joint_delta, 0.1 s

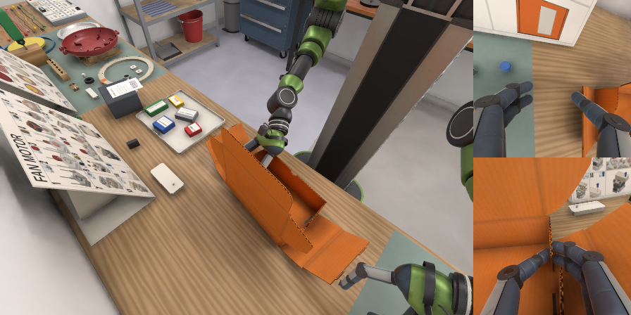R joints -17 -22 98 66 -20 36, 488 -110 846, 88 -10 -47, -11 -99 2, 0, tips 0 -8 144, 12 7 145, -12 6 146. L joints 28 7 86 64 -100 57, 554 287 886, 46 -32 -83, -10 -95 31, 59, tips 0 39 146, 12 -38 147, -12 -37 146. Torso joints 692. Base. Camera 751 143 1391, -41 -43 -80, -74 68 1

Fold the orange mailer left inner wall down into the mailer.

R495502479582515418501t500519489i500485493m500484492 L499500489499510489501t500500500i500500500m500500500 B500500500
